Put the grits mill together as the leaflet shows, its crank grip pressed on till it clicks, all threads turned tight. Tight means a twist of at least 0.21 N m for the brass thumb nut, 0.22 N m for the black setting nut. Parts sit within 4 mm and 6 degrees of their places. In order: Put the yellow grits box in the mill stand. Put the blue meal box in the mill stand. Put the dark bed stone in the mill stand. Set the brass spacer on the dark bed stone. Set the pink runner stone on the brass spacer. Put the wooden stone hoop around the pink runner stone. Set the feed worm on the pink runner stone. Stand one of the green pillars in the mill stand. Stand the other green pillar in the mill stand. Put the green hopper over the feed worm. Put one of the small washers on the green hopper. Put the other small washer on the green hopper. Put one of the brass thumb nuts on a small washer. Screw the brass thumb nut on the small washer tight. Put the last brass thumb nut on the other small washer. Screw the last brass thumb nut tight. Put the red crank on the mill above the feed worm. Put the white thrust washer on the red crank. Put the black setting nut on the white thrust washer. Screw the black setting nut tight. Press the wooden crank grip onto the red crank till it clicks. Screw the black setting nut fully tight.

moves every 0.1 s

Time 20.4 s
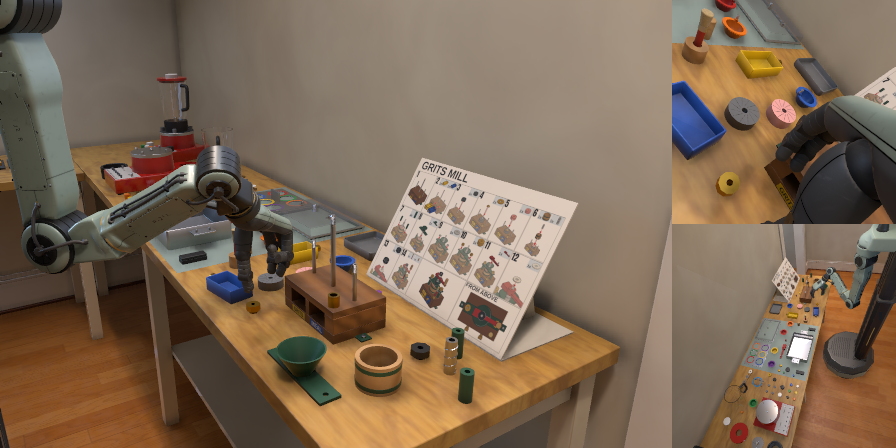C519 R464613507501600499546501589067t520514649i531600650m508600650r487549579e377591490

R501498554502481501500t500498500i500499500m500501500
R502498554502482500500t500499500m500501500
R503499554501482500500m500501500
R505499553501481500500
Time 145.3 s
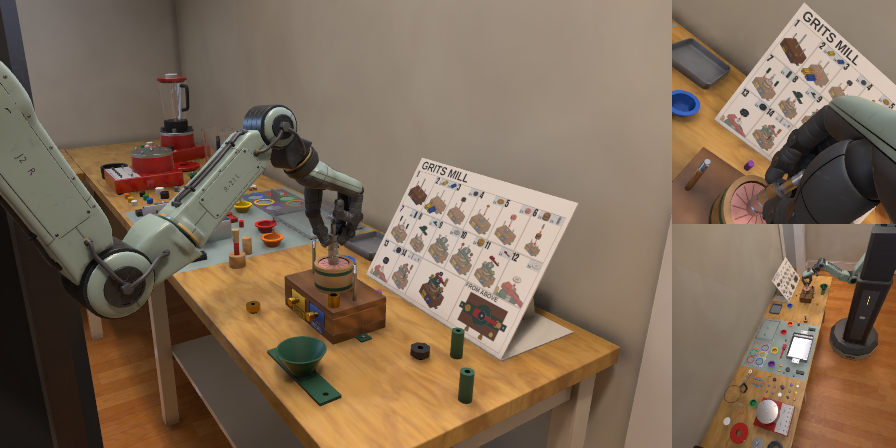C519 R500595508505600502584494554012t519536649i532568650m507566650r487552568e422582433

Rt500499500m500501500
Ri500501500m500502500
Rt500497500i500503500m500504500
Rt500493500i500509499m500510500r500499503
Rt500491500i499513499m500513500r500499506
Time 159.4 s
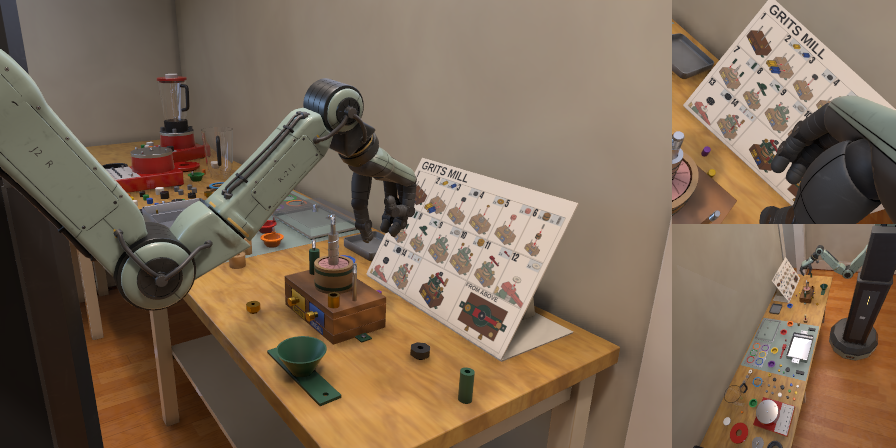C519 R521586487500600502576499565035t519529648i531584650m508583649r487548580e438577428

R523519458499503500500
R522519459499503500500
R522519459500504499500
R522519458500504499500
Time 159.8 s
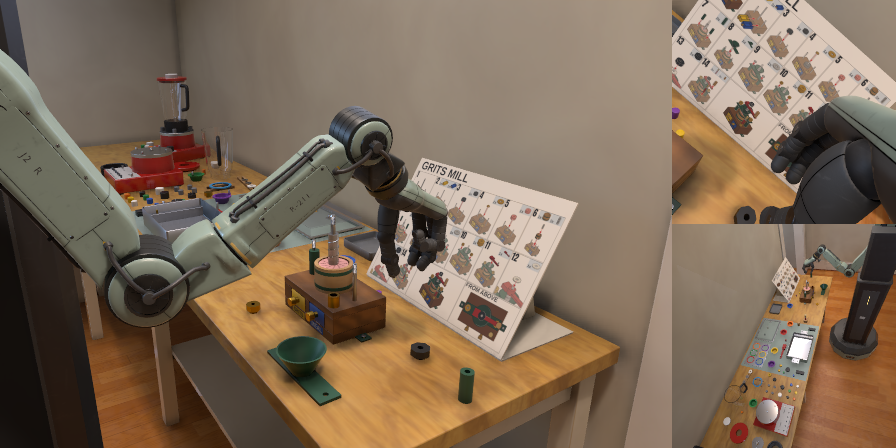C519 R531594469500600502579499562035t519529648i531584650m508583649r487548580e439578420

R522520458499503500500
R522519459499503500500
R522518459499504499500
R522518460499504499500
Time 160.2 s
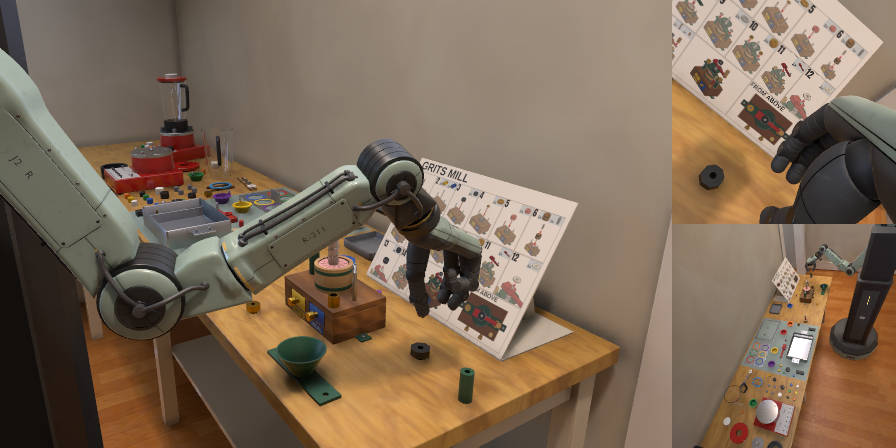C519 R541603450500600501582499558035t519529648i531584650m508583649r487548580e441578413

R520517463499503499500
R517515468499503499500
R513511475
R510507482500501500500
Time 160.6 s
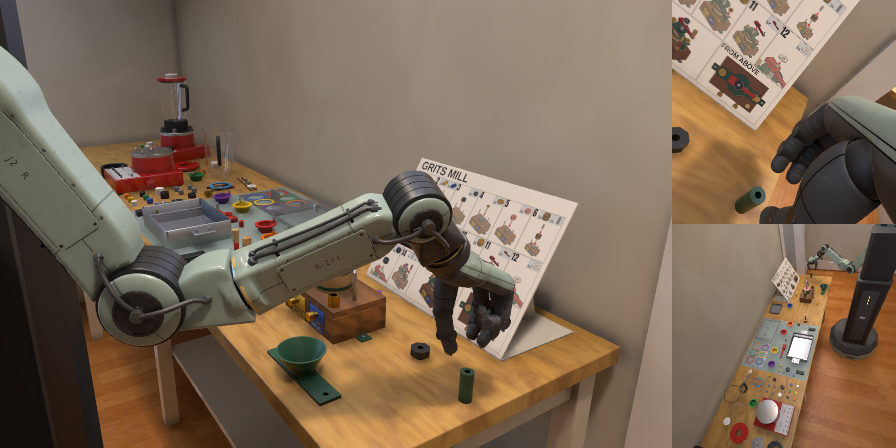C519 R549609436500600501584499554035t519529648i531584650m508583649r487548580e444577408

R506505489500501500500
R502502495
hold
hold
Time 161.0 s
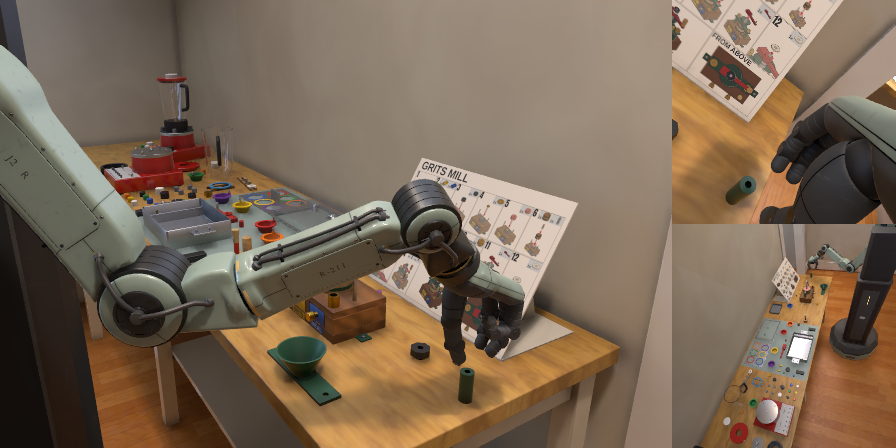C519 R551611433500600501584499554035t519529648i531584650m508583649r487548580e445577407

hold
R500500500
R500501501
R500508504
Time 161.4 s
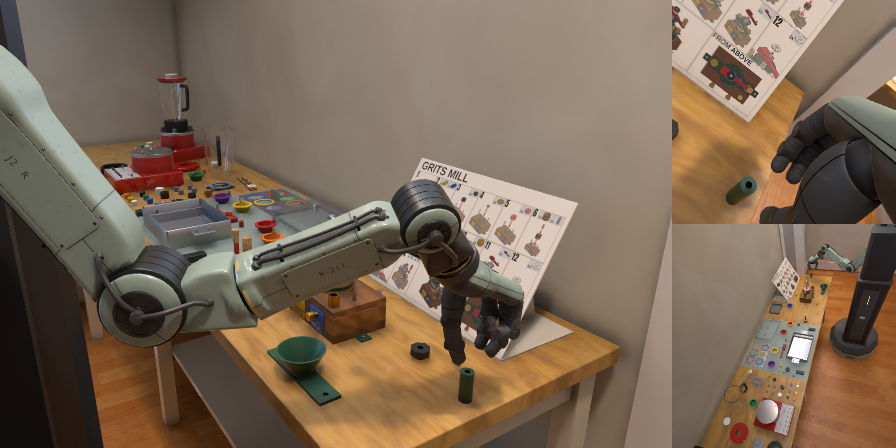C519 R551611434500600501584499554035t519529648i531584650m508583649r487548580e445577407

R501515509
R501520512499500500500
R501521512
R501520509
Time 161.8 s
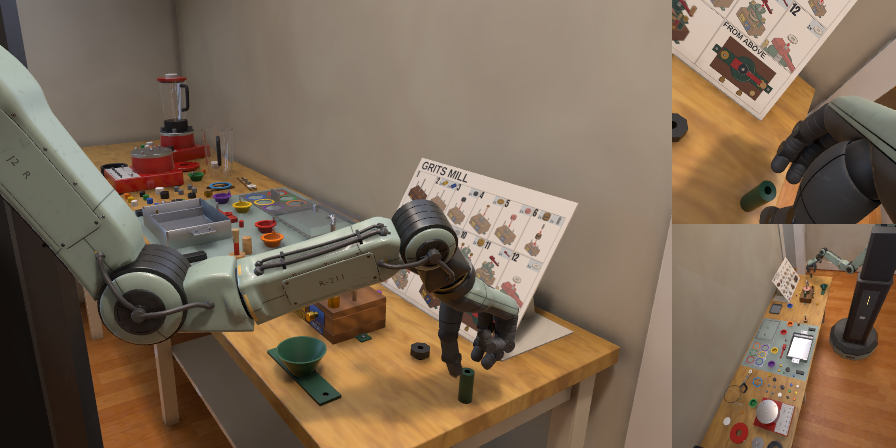C519 R551620439500600500584500554035t519529648i531584650m508583649r487548580e444577409

R500517505
R500515502
R500513501
R500507500
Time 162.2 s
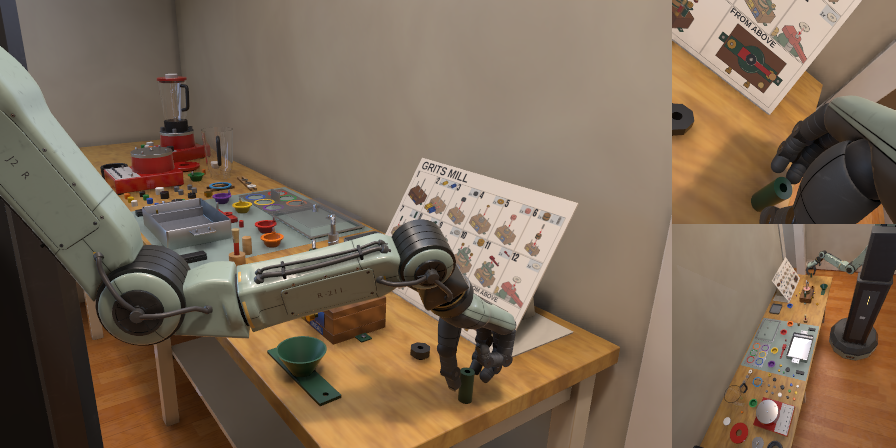C519 R551626439500600500584500554035t519529648i531584650m508583649r487548580e443577409

hold
hold
Rt500501500i500499500m500499500
Rt500504500i500495500m500496500
hold
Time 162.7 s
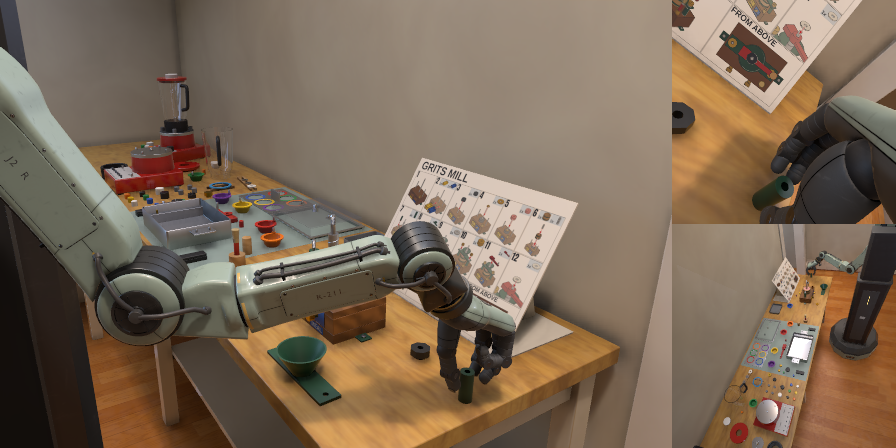C519 R551626439500600500584500554032t519530648i531582650m508582649r487548580e443577409

Rt500504500i500495500m500496500
Rt500503500i500495500m500496500
Rt500503500i500495500m500496500
Rt500503500i500495500m500496500
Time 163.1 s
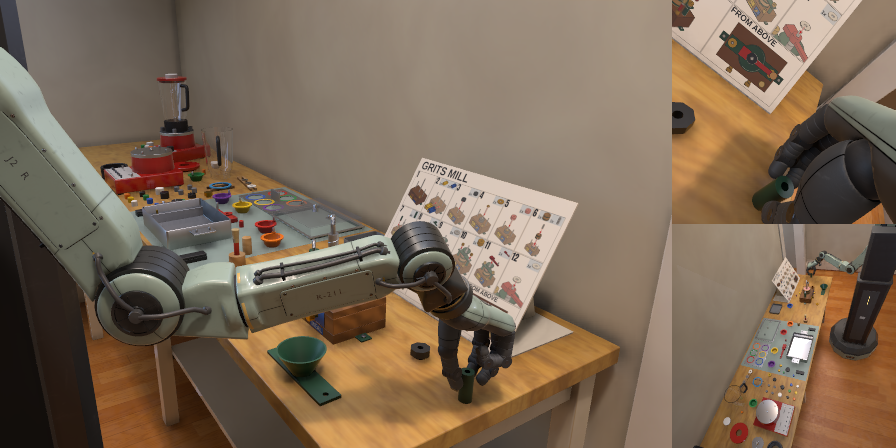C519 R551626439500600500584500554022t520535648i531575650m508576649r487548580e443577409

Rt500504500i500495500m500496500
Rt500504500i500495500m500496500
Rt500501500i500499500m500496500
Rt500499500i500501500m500496501
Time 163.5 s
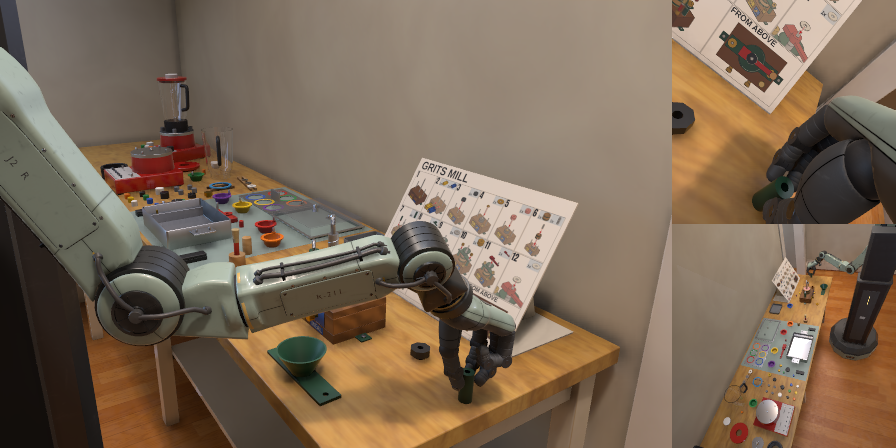C519 R551626439500600500584500554016t519537649i531571650m508572650r487548580e443577409

Rt500501499i500498499m500501500
Rt501507499i499495499m500499499r500500499
Rt501511497i499494498m500498498r500500496
Rt501507499i499496499m500498499
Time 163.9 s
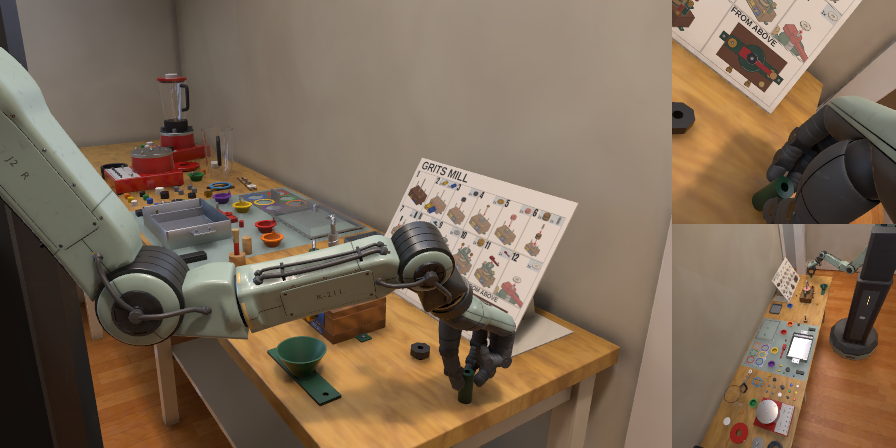C519 R551626439500600500584500554014t519538648i531571650m508571649r487548578e443577409

Rr500500496
Rt501507499i499495499m500497499r500500497
Rt501509498r500500497
Ri499494498r500501497
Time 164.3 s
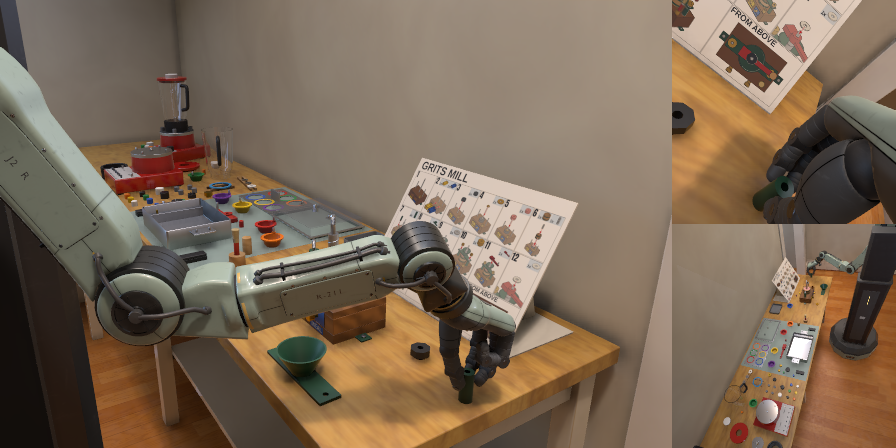C519 R551626439500600500584500554014t519538649i531571650m508571649r487548573e443577409

R500498500t502509497m499496498r500501497
R499489501t502510497r500501497
R497478505r500501497
R489471514m500497499
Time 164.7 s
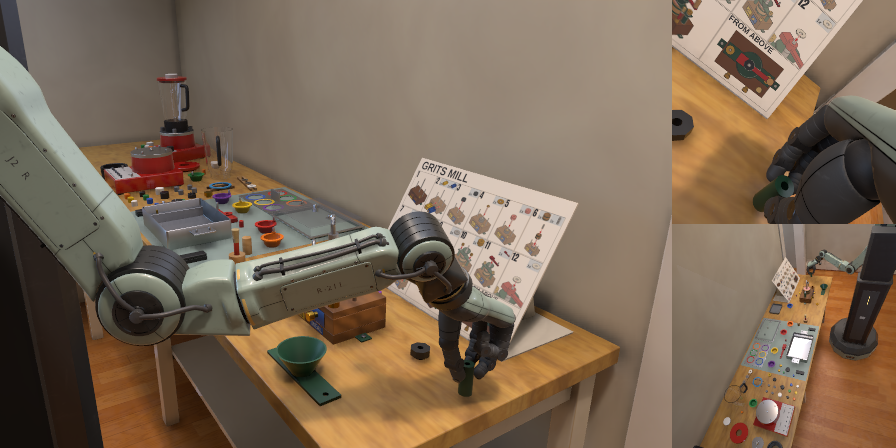C519 R551622440500600500584500554013t519539648i531571650m508570649r487550569e443577410

R482468522i499493498r500501498
R477467528t502511497i498492497m500497499r499502499
R475467531t502512497m500496499
R475468532
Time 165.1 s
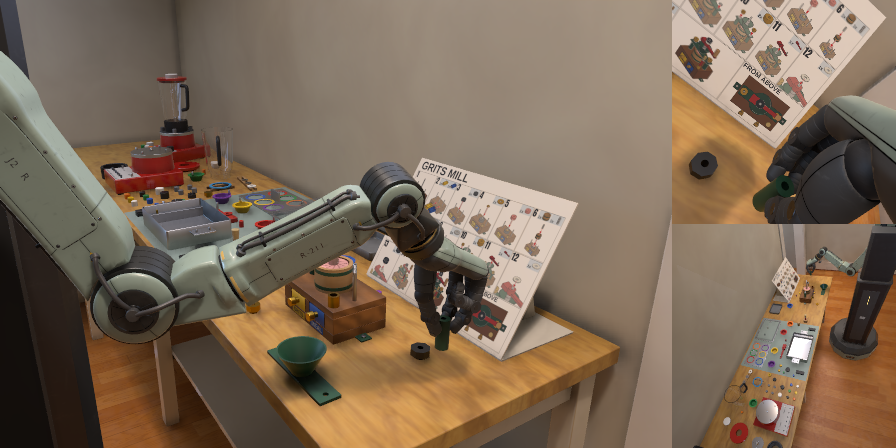C519 R541607452501600500584499554012t518539648i531571650m508570649r486552568e439579414

R475470533t503512497i499492498
R473472534
R472475535
R471479537
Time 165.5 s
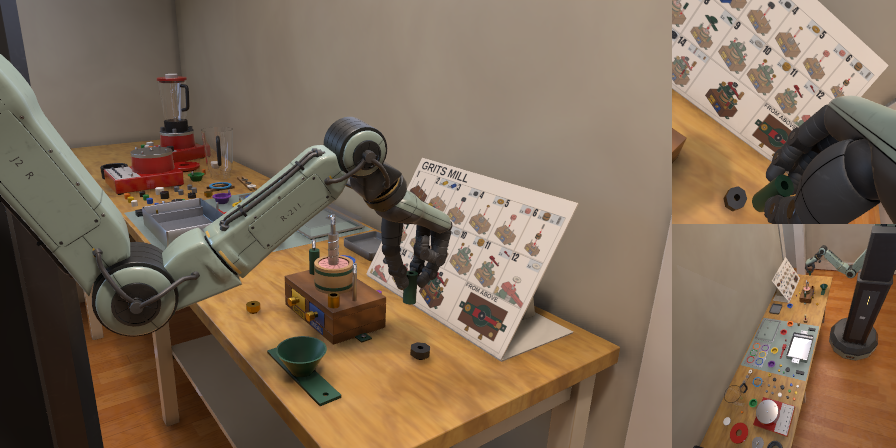C519 R529595466501600500584499554012t519540648i532571651m508570649r486552568e436580420

R470483538
R470486538i498491497m500496498
R471488537
R474491533
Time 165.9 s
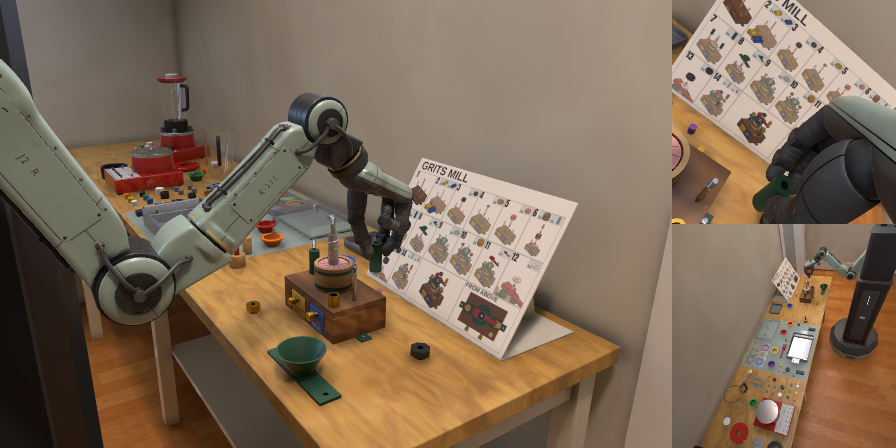C519 R516589482501600500584500554012t519539648i532571651m508570649r486552568e432580426

R479493527
R486500518
R492505510
R496505504
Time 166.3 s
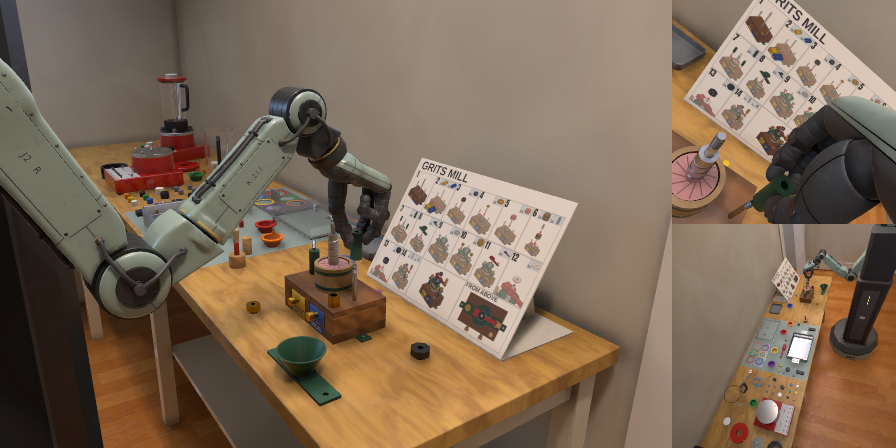C519 R509588491500600500584500554012t519539648i532571651m508570649r486552568e429580430

R499502501
hold
hold
hold
R500501499502500500500
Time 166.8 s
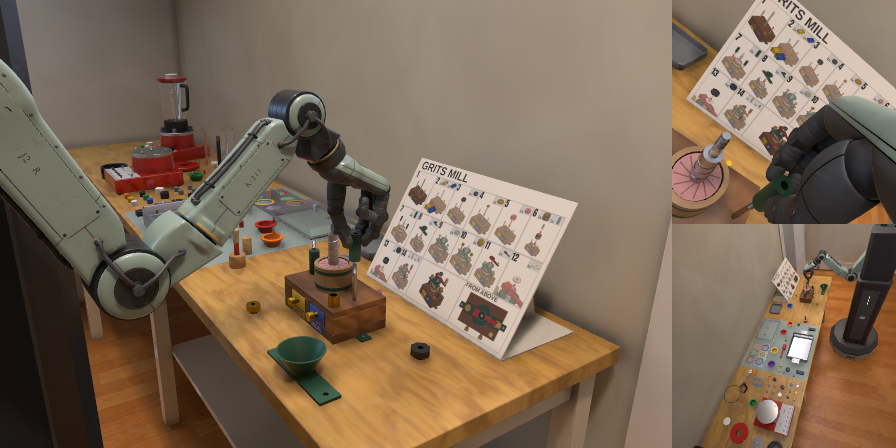C519 R509589491500600500584500554012t519539648i532571651m508570649r486552568e429581430

R500503499504500499500
R499504499504499499500
R499504499503499499500i498490497
R500503499
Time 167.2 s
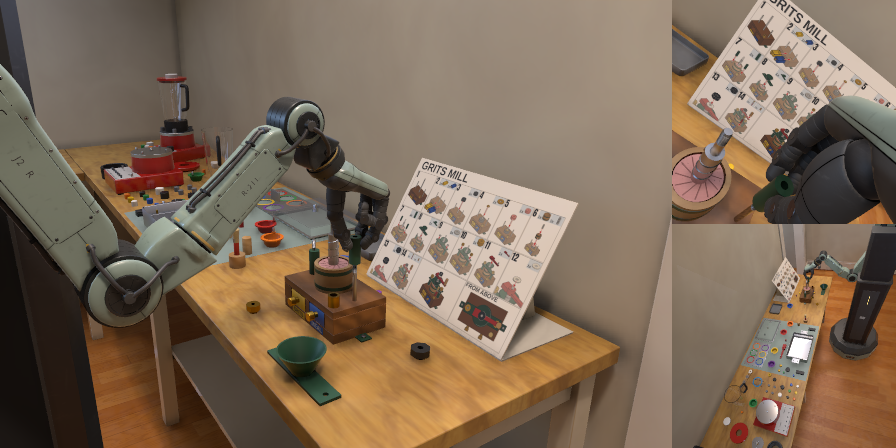C519 R509591491501600505584496554012t519539648i532571651m508570649r486552568e427582427

R500504500
R500504500
R500504500
hold
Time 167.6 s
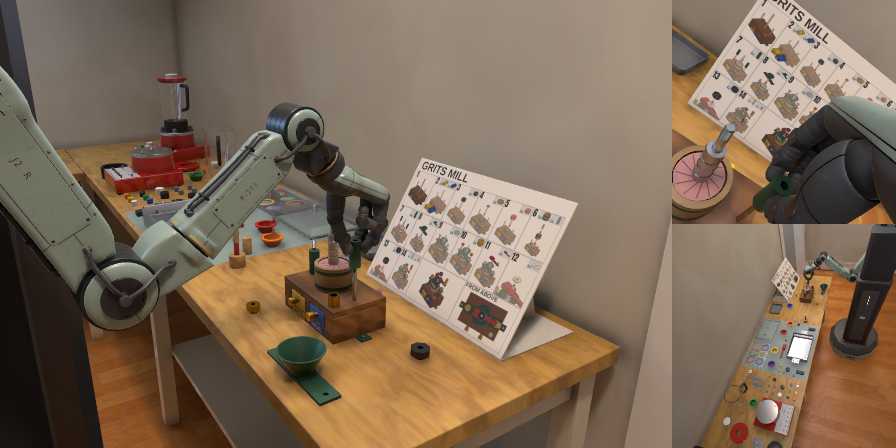C519 R509593491502600505584496554012t519539648i532570651m508569649r486552568e426583426

hold
hold
R500509500500501500500
R500519499
R499525499t504512497i497490496m500497499
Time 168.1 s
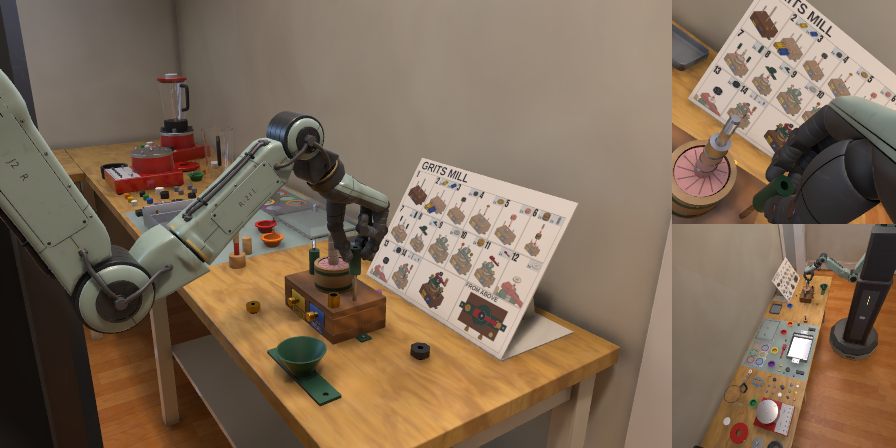C519 R509597491501600505584496554012t519539648i532570651m508569649r486552568e424583425

R499526500
R499524500
R500518500
R500513499
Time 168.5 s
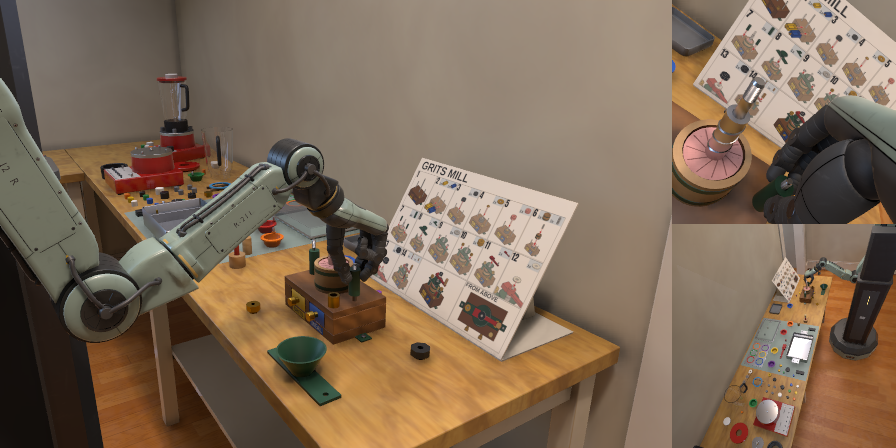C519 R509607491501600505584496554012t519539649i531570650m508569649r486552568e421585423

R500509499
R500505500
hold
hold
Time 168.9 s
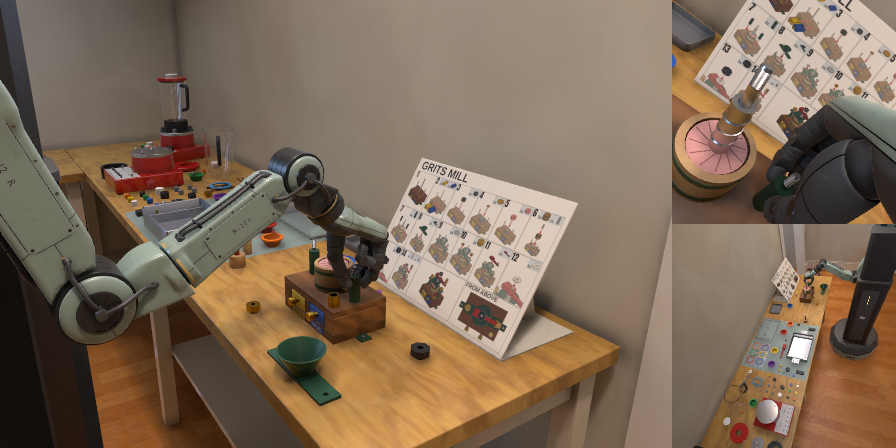C519 R509610491502600505584496554012t519539649i531571650m508569649r486552568e420585422

Rt502509497i499492497m500498499
Rt501503499i500497499m500499500
Rt500499500i500501500m500501500
hold
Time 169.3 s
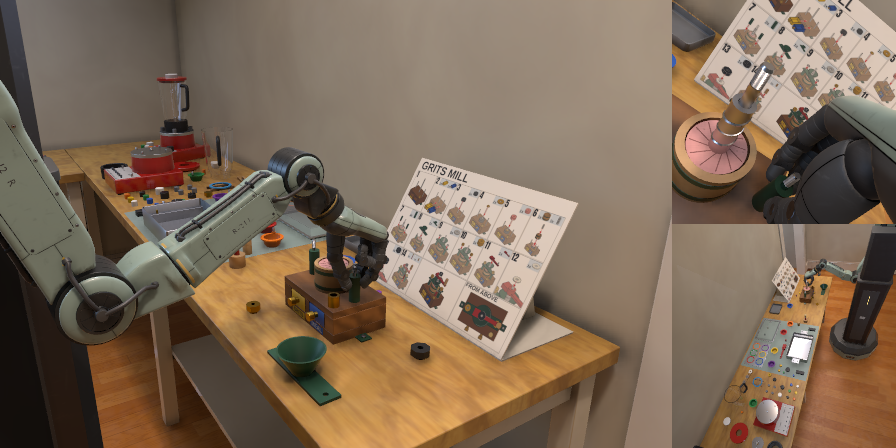C519 R509610491502600505584496554014t519538648i532571650m508570649r486552568e420585422

Rt500499500i499501500m500501500
Ri499501500m500501500
Rt500497500i500503500m500504500
Rt500494500i500508499m500509500r500499503
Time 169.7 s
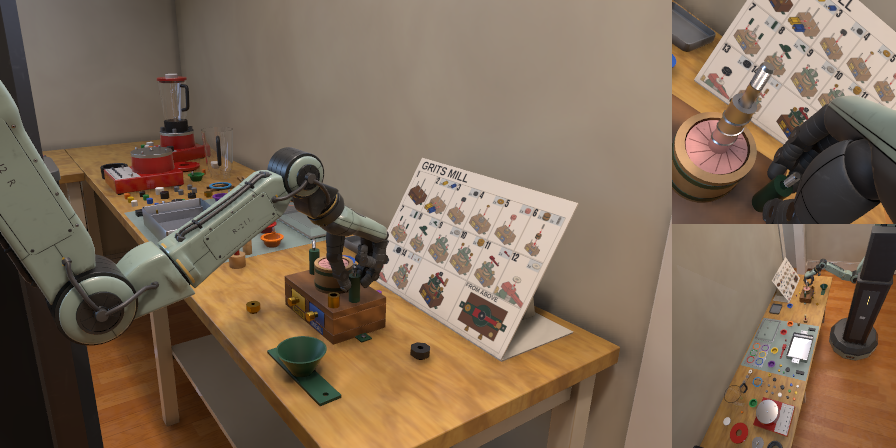C519 R509610491502600505584496554019t519535649i531575650m508573649r486552568e420585422

Rt500492500i500510499m500511500r500499506
Rt501495500i500507500r500499506
Rt501499500i500502500r501499506
Rr501498505
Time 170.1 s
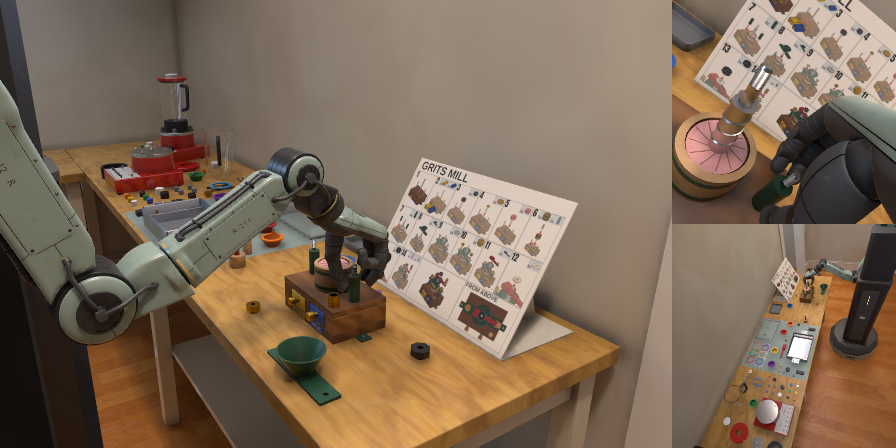C519 R509610491502600505584496554034t520530649i531583650m508583649r486550576e420585422

Rr500498505
Rr500499503
R500498499
R499491498
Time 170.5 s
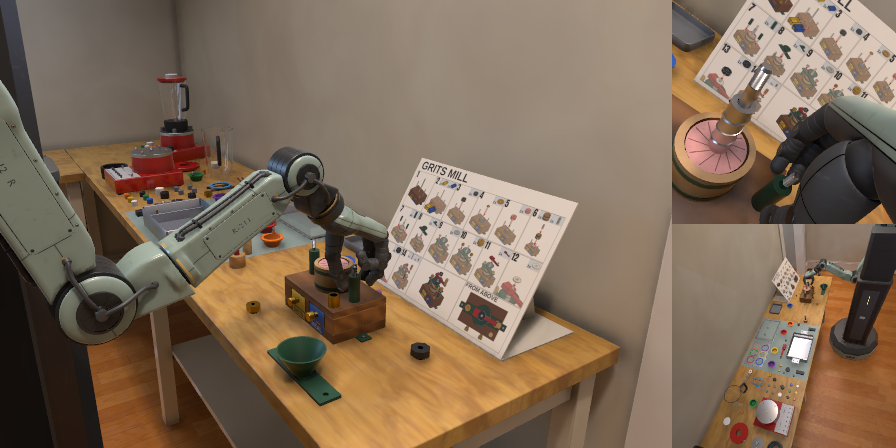C519 R509609491502600505584496554033t520530649i531582650m508583649r487549579e420585422

R499484494t500497500i500502500m500502500
R498488480499500500500t500494500i500506500m500506500
R496498465499500501500t500491500i500509500m500509500
R493504457499500501500t500490500i500510500m500510500
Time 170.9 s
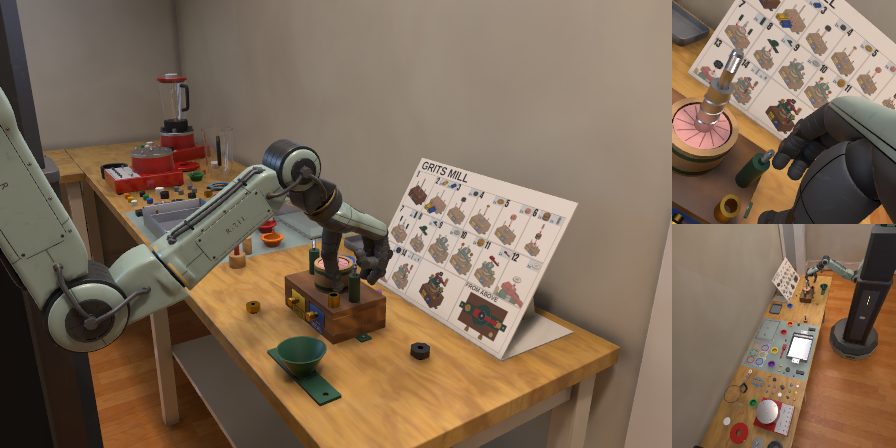C519 R508606480501600505584497554048t520523649i531590650m508590649r487549579e418586419

R490505455498499501500t500489500i500510500m500510500
R484506457t500489500i500511500m500510500
R478507461498499501500t500489500i500511500m500511500
R472507466t500489500i500511500m500511500
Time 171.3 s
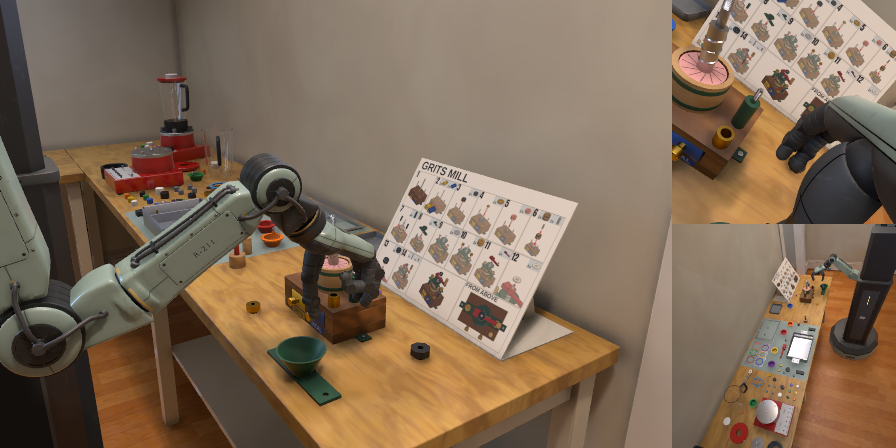C519 R500608462501600503584498555075t519509649i531604650m508604649r487549579e408589410

R469506471498500501500t500489500i500510500m500511500
R471505477498500501500t500490500i500509500m500509500
R476504482t500494500i500505500
R482503487
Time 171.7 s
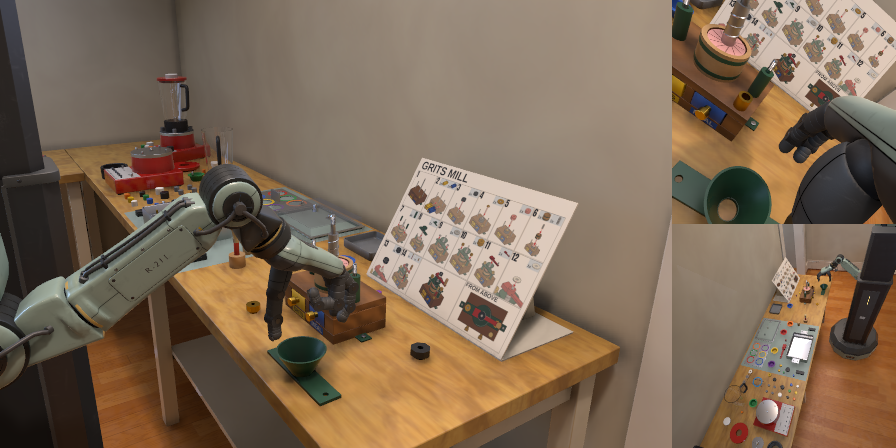C519 R488610452500600501584499555097t519498649i531614650m508614649r487549579e395591404

R487502491
R493501495499499501500
R498501498
R501500500499500500500
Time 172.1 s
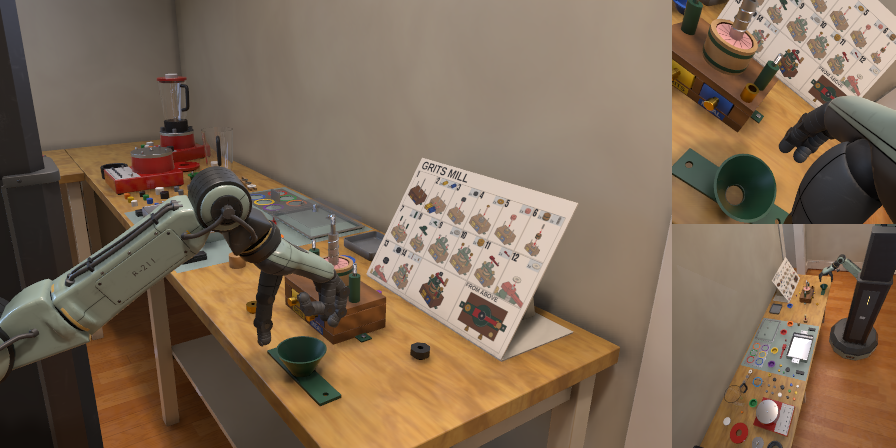C519 R486610450499600500583500555097t519498649i531614650m508614649r487549579e391591403

hold
hold
R500507504
R501515509
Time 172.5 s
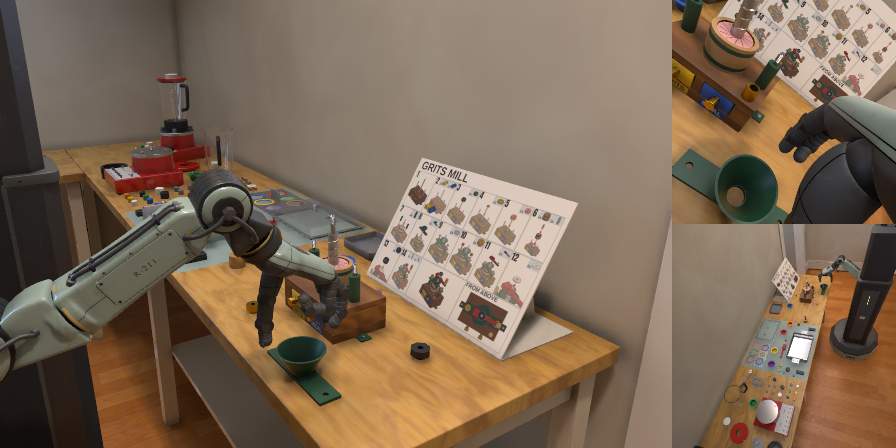C519 R486612451500600500583500555097t519498649i531614650m508614649r487549579e391591403

R502521512
R502522513
R501520510
R501517506
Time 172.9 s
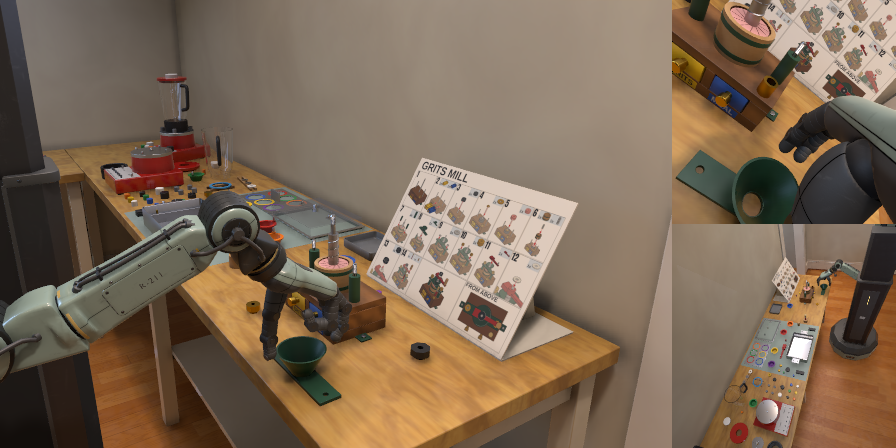C519 R487621456499600499583501555097t519498649i531614650m508614649r487549579e390591402

R500515502
R499513500
R500507500
hold
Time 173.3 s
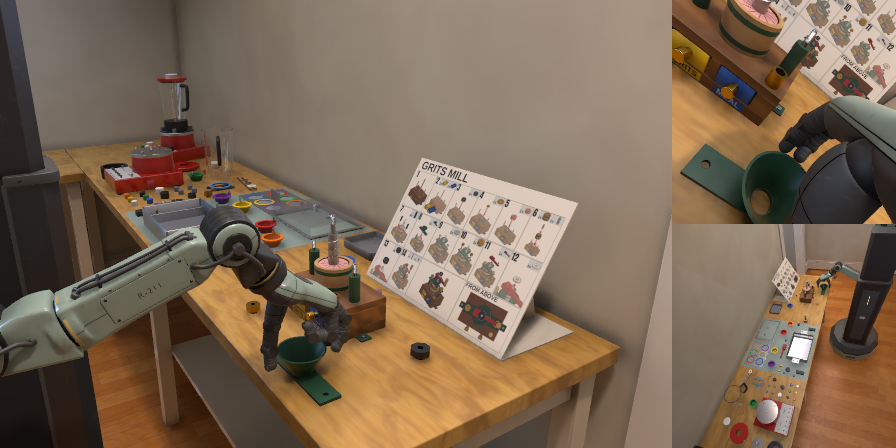C519 R487626457500600500583501555097t519498649i531614650m508614649r487549579e389591402

hold
Rt500501500i500498500m500498500
Rt500505500i500495500m500494500
hold
Rt500504500i500495500m500495500
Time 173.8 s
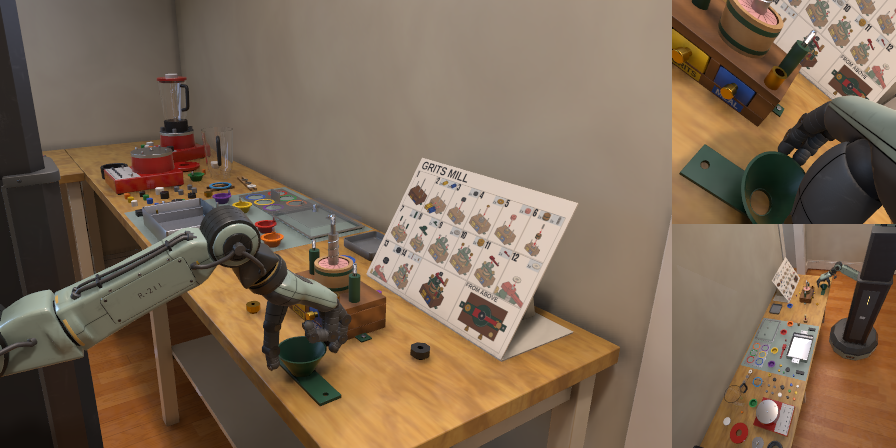C519 R487626457500600500583500555087t519503649i531609650m508609649r487549579e389591402

Rt500504500i500495500m500495500
Rt500504500i500495500m500495500
Rt500504500i500495500m500495500
Rt500499500i500495500m500495500
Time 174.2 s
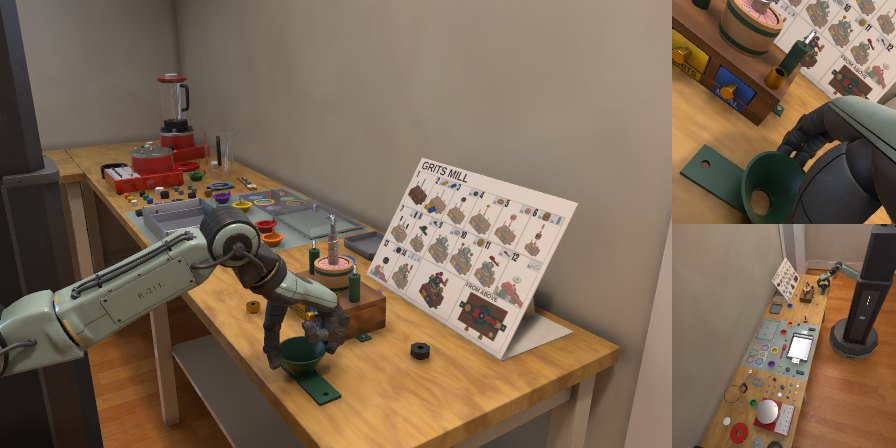C519 R487626456500600500583500555078t519506649i531603650m508603649r487549579e389591402

Rt500499500i500495500m500495500
Ri500495500m500495500
Ri500501500m500495500
Rm500495500
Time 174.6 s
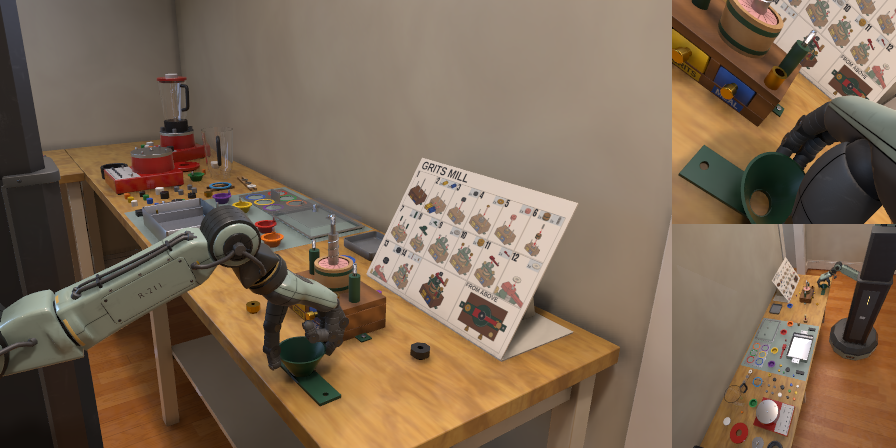C519 R487626457500600500583500555076t519504649i531601650m508597650r487549579e389591402

Rt500502500i500499500m501500500
Rt500508500i500495500m500499500r500500499
Rt500513500i499493500m500496499r500500496
Rt500514500i499493500m500494499
Rt501514500i499492500m500492499r500500496
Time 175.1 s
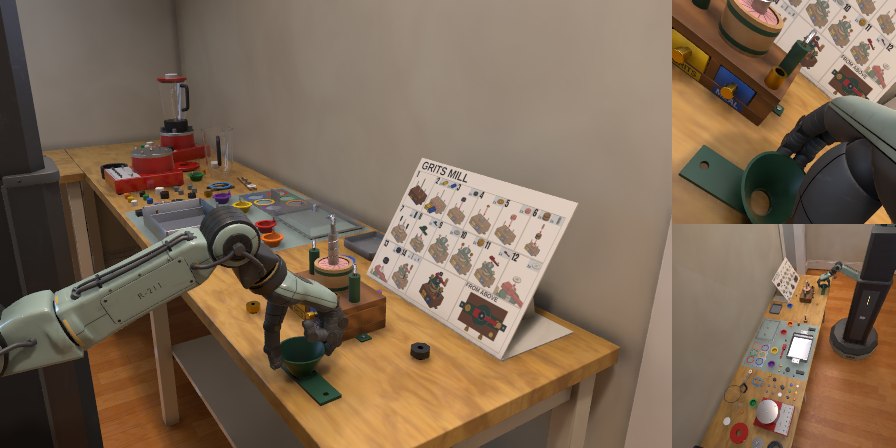C519 R487626457500600500583500555072t519507649i531599650m508597650r487549576e389591402

Rr500500497
Rr500500497
Rr500501497
hold
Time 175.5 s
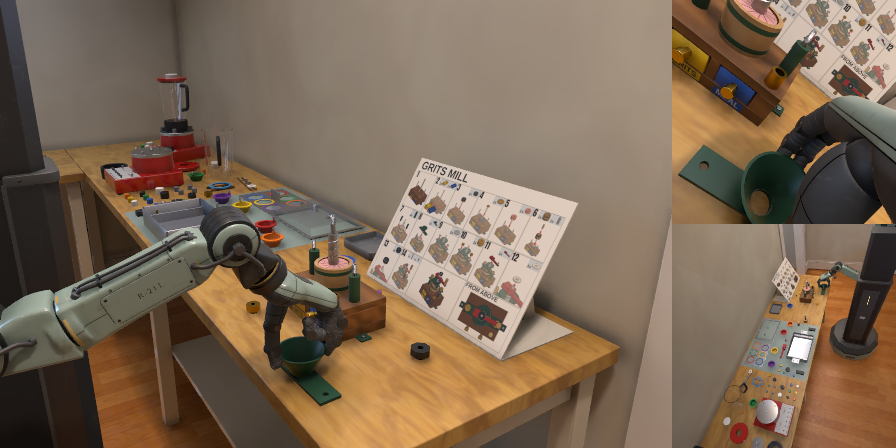C519 R487626457500600500583500555071t519507649i531598650m508596650r487549572e389591402

R500498500r500501497
R500488501
R501475504r500501497
R503463511
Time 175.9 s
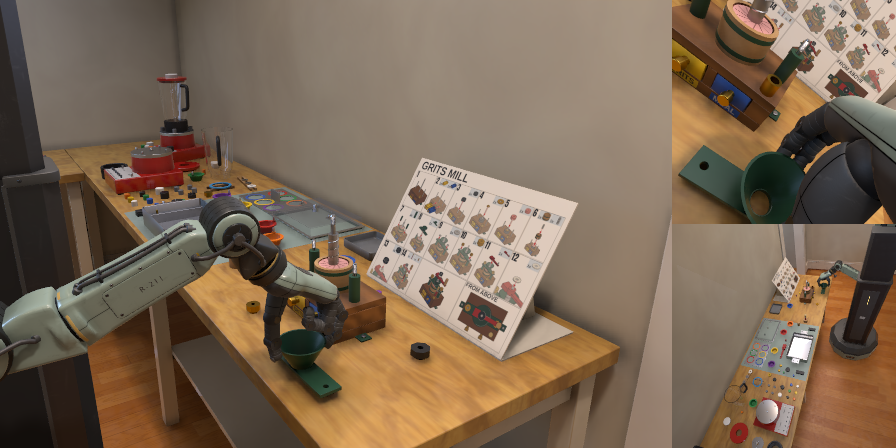C519 R487621457500600500583500555071t519507649i531598650m508596650r487550569e391591402

R504455517
R506450522500501500500
R506450524
R506451524
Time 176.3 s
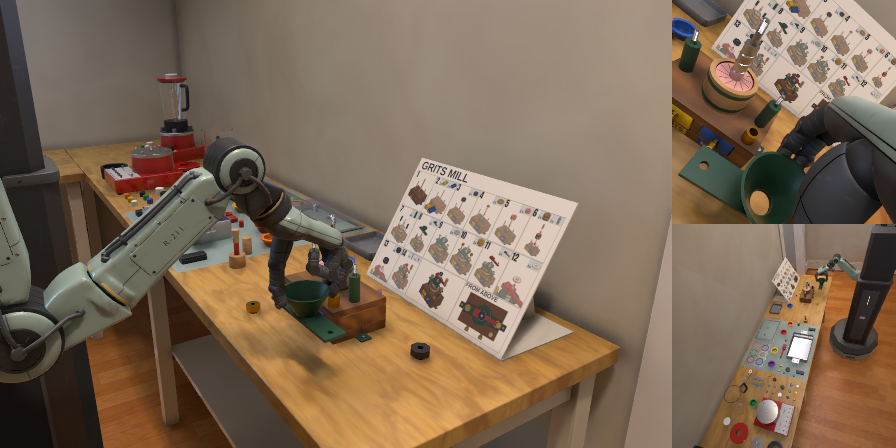C519 R489600466500600500584500554071t519507649i531598650m508596650r487551568e404590410

R506451524
R506451524
R507451526
R508456531
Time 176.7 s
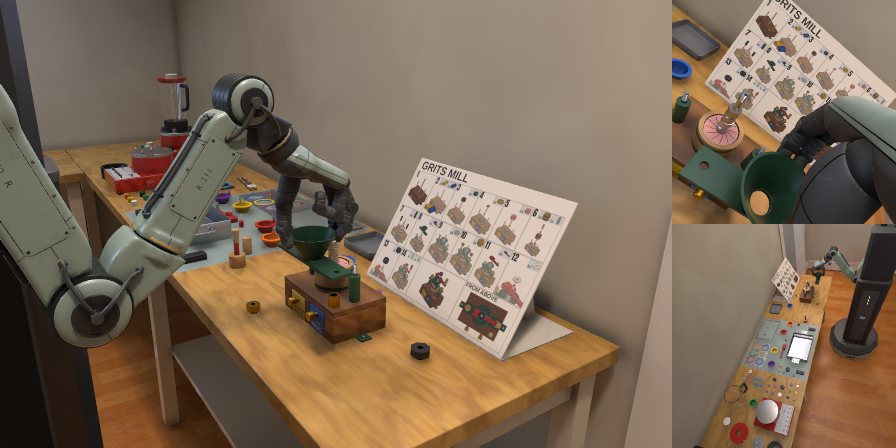C519 R492579477500600500584500554071t519507649i531598650m508596650r487551568e421585423

R509463537
R511476543
R512487547501501500500
R511495544
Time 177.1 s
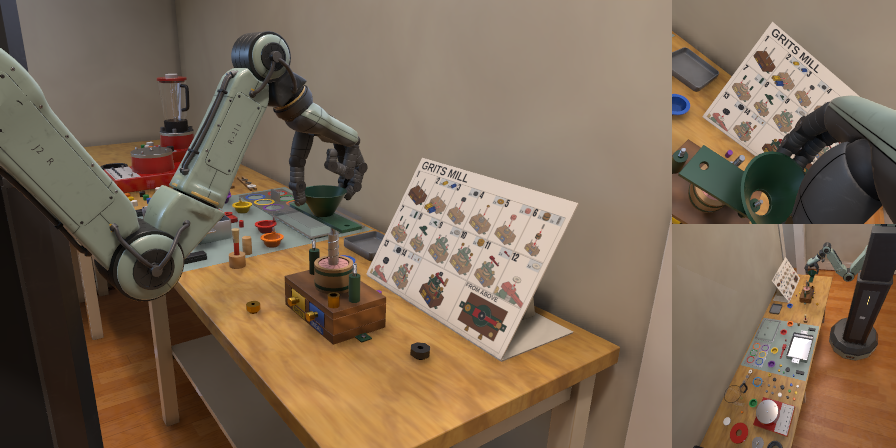C519 R496568495499600500584501554071t519507649i531598650m508596650r487551568e432576438

R509499537
R506504525
R504508514
R501507505
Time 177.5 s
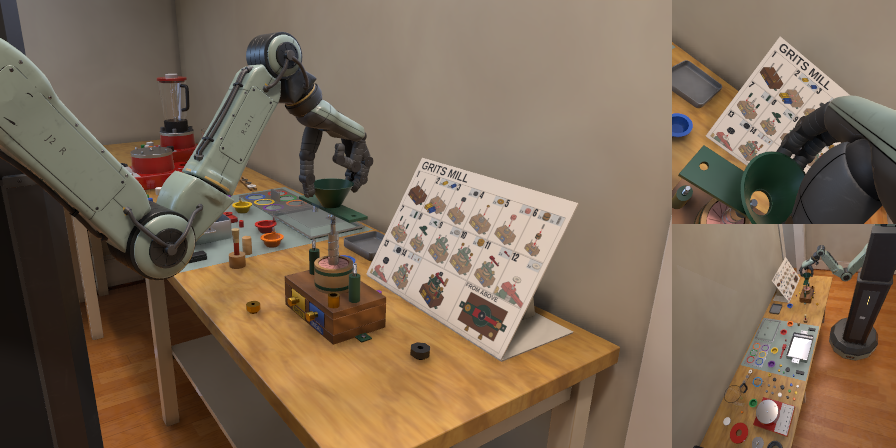C519 R499570507499600500584501554071t519507649i531598650m508596650r487551568e434573444

hold
hold
R500500500
R500501500
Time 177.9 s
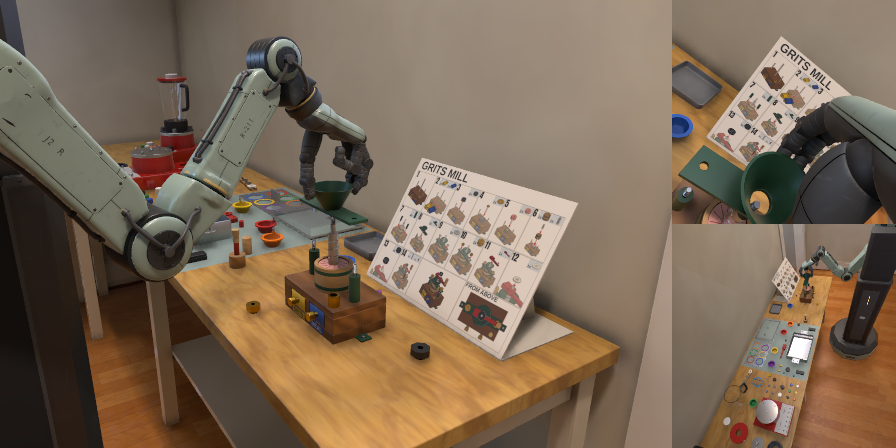C519 R499570508500600500584500554071t519507649i531598650m508596650r487551568e433573444

R501508500
R503516500500501500500
R502522499
R500525499
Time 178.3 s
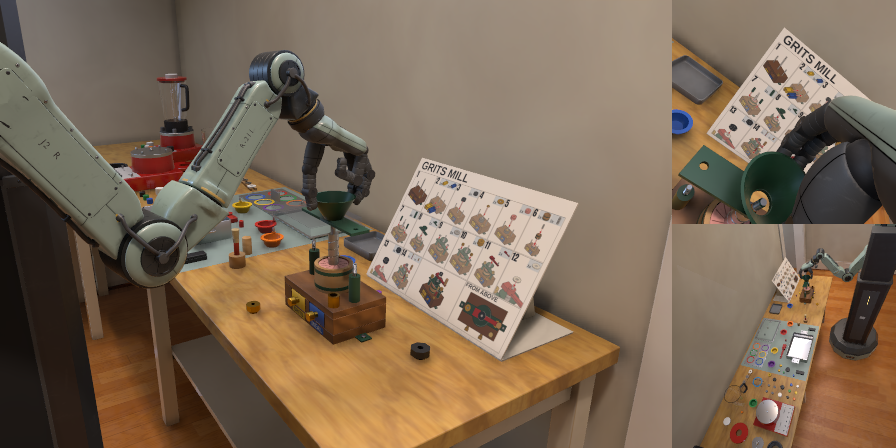C519 R500577508500600500585500553071t519507649i531598650m508596650r487551568e431575441

R499525500
R499524500
R500519500
R500514499
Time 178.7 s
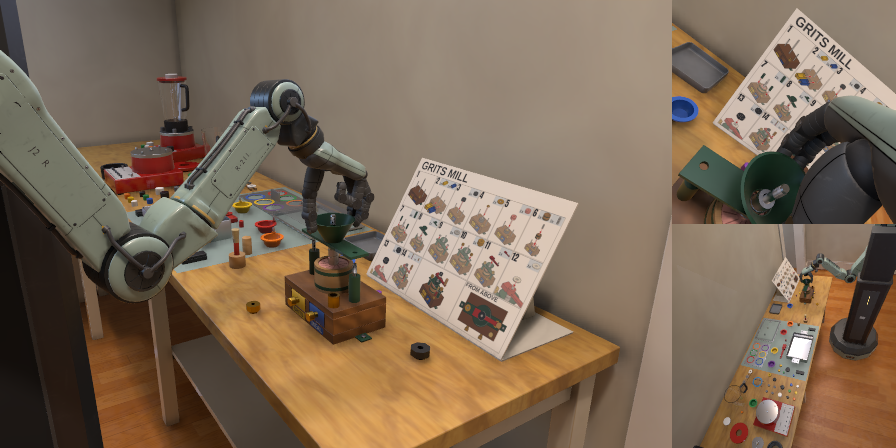C519 R500588508500600500585500553071t519507649i531598650m508596650r487551568e427579437

R500506500
hold
hold
hold
